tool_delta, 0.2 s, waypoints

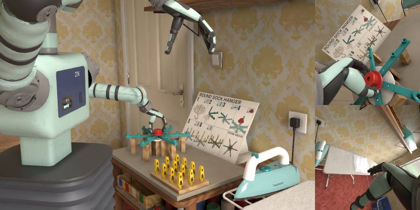R 72 29 760, 0 100 0, 98 0 -20, 81, tips 13 -10 103, 18 89 104, 3 90 105. L -11 434 1498, -1 100 -2, -91 -1 -41, 44, tips 13 -11 104, 17 -67 105, 4 -67 105. Base. Camera 567, -1 20 98, 100 3 0

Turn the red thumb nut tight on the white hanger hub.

R500500500500500500500 L499497499501499448501t500500500i500500500m500500500
